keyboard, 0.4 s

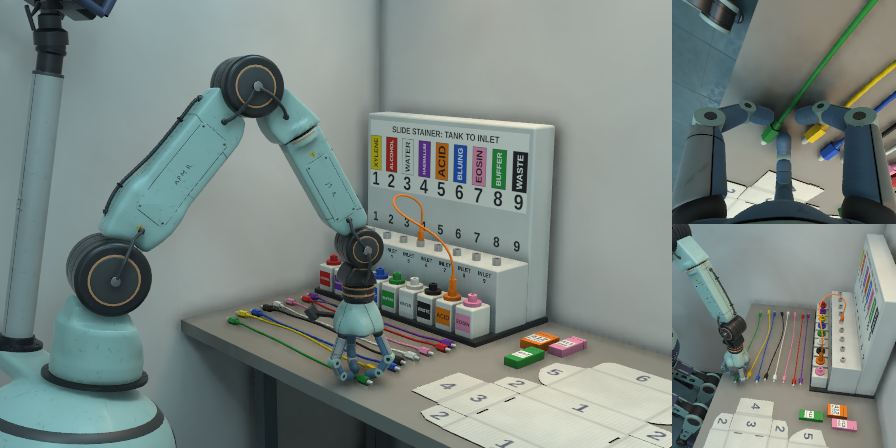R 37 604 1470, -1 100 -1, 74 1 68, 27, tips 0 -21 133, 19 11 133, -19 11 133. Base. Camera 610, 0 21 98, 100 0 0

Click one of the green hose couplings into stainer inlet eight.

> f7 x14 thumb 0 1 0 index -2 -1 0 middle 2 -1 0
